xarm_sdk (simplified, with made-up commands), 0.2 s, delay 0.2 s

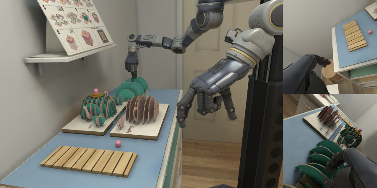R 393 -529 130, -1 0 -100, 40 92 0, 13, tips 15 33 125, 24 60 125, 6 61 125, -10 41 66, -22 39 60. L 434 359 223, 0 -1 -100, -99 17 0, 96, tips 15 12 123, 24 -105 125, 6 -106 126, -10 -40 66, -21 -39 60. Base. Camera 682 744 436, -23 -92 -32, -96 26 -6
right.set_servo_cartesian([392.9, -528.5, 129.7, -179.9, -0.3, 156.3])
right.set_gripper_position(111)
right.move_thumb(15.1, 32.9, 124.6)
right.move_index(23.5, 60.2, 125.2)
right.move_middle(6.0, 60.6, 125.1)
right.move_ring(-9.7, 40.6, 66.3)
right.move_little(-21.7, 38.6, 59.7)
left.set_servo_cartesian([434.3, 359.1, 223.4, 180.0, -0.4, -99.8])
left.set_gripper_position(850)
left.move_thumb(14.9, 12.3, 123.0)
left.move_index(23.9, -104.6, 124.7)
left.move_middle(6.2, -106.2, 125.6)
left.move_ring(-9.7, -40.1, 66.1)
left.move_little(-20.8, -39.0, 59.7)
base.move(0.0, 0.0, 0.0)

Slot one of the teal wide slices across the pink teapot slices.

right.set_servo_cartesian([394.8, -525.1, 112.7, -179.9, -0.3, 156.3])
right.set_gripper_position(107)
right.move_thumb(15.0, 33.2, 124.6)
right.move_index(23.8, 60.1, 125.4)
right.move_middle(6.0, 60.3, 125.4)
right.move_ring(-9.7, 40.6, 66.5)
right.move_little(-21.5, 38.6, 59.7)
left.set_servo_cartesian([434.2, 359.1, 223.4, 180.0, -0.4, -99.8])
left.move_thumb(14.9, 12.6, 123.1)
left.move_index(23.9, -106.0, 124.5)
left.move_middle(6.1, -106.1, 125.8)
left.move_ring(-9.8, -40.3, 66.1)
left.move_little(-20.5, -39.0, 59.8)
base.move(0.0, 0.2, 0.0)
